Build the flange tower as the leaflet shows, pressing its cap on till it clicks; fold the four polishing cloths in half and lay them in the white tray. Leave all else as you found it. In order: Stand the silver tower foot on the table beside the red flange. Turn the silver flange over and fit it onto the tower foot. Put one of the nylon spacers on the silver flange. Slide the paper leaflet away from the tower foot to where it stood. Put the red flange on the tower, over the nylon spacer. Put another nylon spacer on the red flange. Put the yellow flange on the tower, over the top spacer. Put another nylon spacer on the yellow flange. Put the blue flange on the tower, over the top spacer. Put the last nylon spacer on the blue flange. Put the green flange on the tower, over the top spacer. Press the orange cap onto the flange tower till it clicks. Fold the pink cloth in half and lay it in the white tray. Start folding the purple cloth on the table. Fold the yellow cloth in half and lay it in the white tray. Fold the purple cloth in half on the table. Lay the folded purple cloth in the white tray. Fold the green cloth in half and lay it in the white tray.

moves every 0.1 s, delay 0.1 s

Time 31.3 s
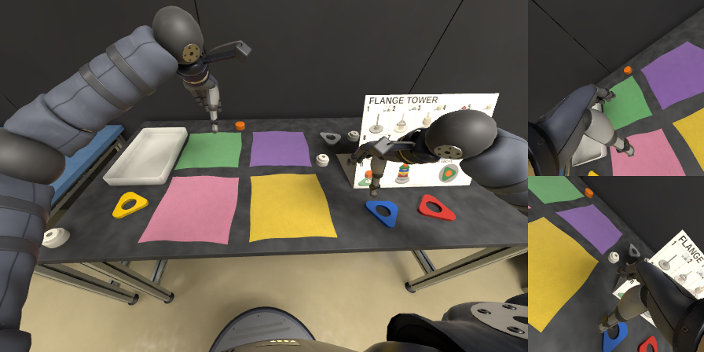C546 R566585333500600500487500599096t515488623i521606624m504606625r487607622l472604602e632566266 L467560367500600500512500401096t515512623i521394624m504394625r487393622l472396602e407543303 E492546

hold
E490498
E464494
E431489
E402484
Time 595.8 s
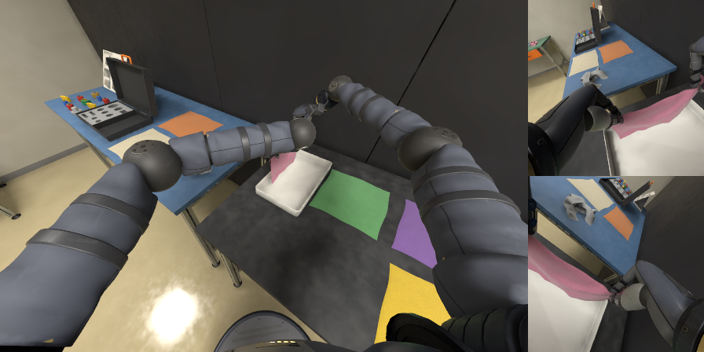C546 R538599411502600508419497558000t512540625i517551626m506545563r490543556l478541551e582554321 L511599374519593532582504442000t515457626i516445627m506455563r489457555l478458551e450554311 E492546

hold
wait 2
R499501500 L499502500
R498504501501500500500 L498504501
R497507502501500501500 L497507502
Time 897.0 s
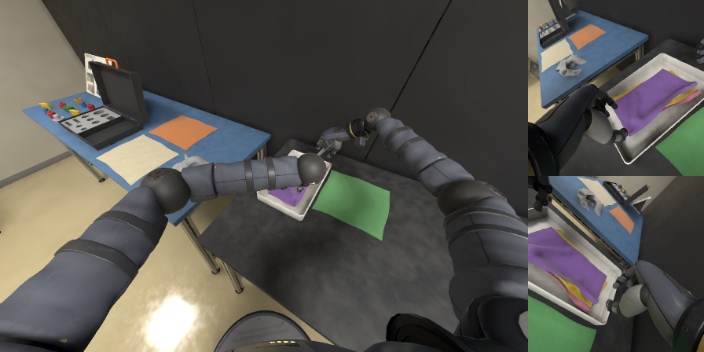C546 R564615395495599512415490551014t515526624i515567626m506543574r490540566l479539560e606574303 L525616352529595515567491427028t515483624i515423626m506456574r490459566l479461560e450570309 E492546

B500500497
B500500486
B500500469
R502500499 L502499499 B500500453
R504500499 L504499499 B500500442
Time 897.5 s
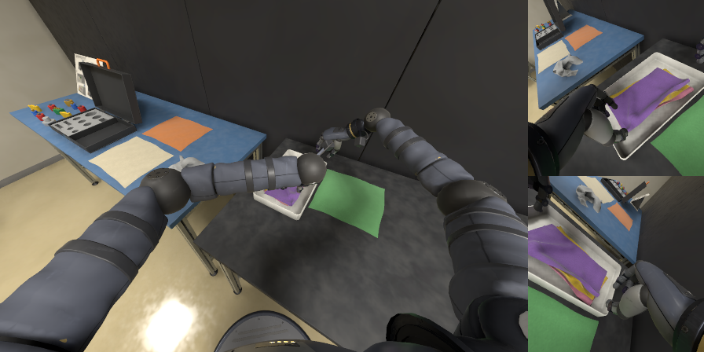C546 R564615395495599512415490551014t515526624i515567626m506543574r490540566l479539560e607574303 L525616352529595514567490427028t515483624i515423626m506456574r490459566l479461560e450570309 E492546

B500500434
R501499499 B500500430
R500499499500501500500 B500500431
B500500436
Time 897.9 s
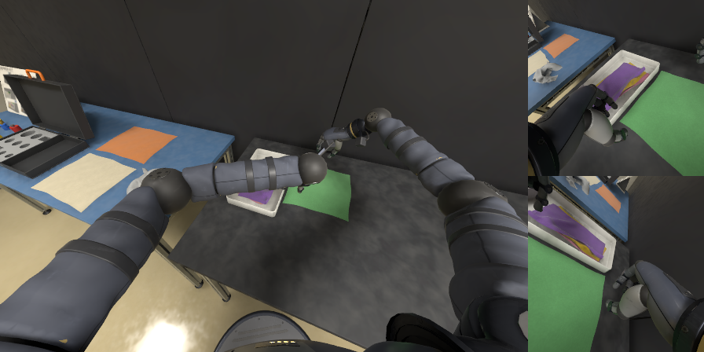C546 R564615395495599512415490551014t515526624i515567626m506543574r490540566l479539560e606574303 L526616352529595514567491427028t515483624i515423626m506456574r490459566l479461560e450570309 E492546

B500500444
R498500500 B500500455
B500500470
L498500500 B500500486
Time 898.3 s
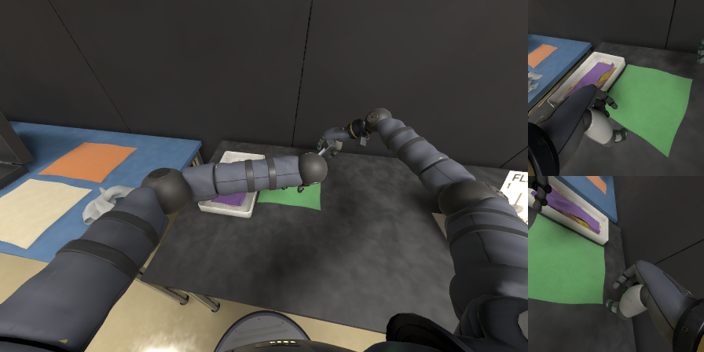C546 R564615395495599512415489552014t515526624i515567626m506543574r490540566l479539560e606574303 L525616352529595514567491427028t515483624i515423626m506456574r490459566l479461560e450570309 E492546

R496499501500499500500 L497500500
hold
R499500500
hold
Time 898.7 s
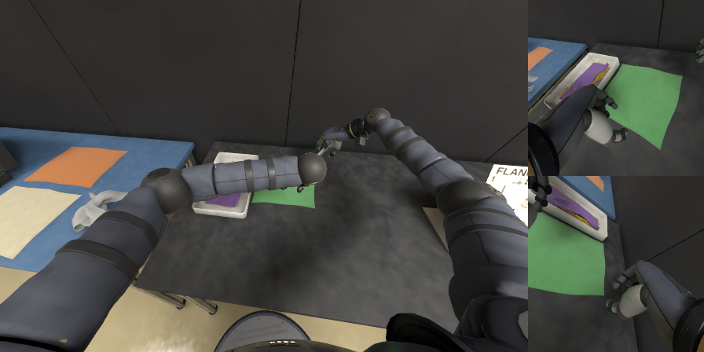C546 R564615395495599512415489551014t515526624i515567626m506543574r490540566l479539560e606574303 L525616352529595515567491427028t515483624i515423626m506456574r490459566l479461560e450570309 E492546

hold
hold
L499500500
hold
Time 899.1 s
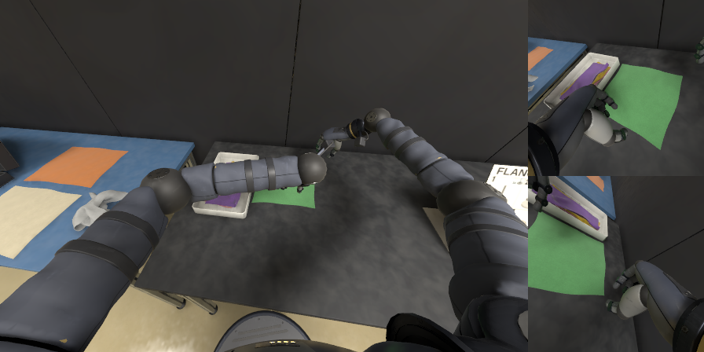C546 R564615395495599512415489551014t515526624i515567626m506543574r490540566l479539560e606574303 L525616352529595515567491427028t515483624i515423626m506456574r490459566l479461560e450570309 E492546

hold
R500501496500504500500t500498500i500502500 L498500501500503500500
R499503492499508499500t500491500i500509500 L495501502500506500500
R498505489498511499500 L492501504501508499500
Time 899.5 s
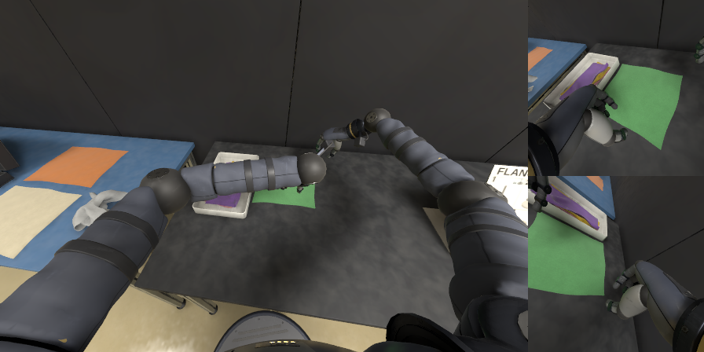C546 R564615394495599512416489553014t515526624i515568626m506543574r490540566l479539560e607575302 L525616352529595514566491426028t515483624i515423626m506456574r490459566l479461560e449570309 E492546

R497506486498513499500 L491502505501510499500
R498506485498515499500 L490503505501511499500
R498506485498516499500 L491502505501512499500
R497506485498515499500 L491502506501512499500
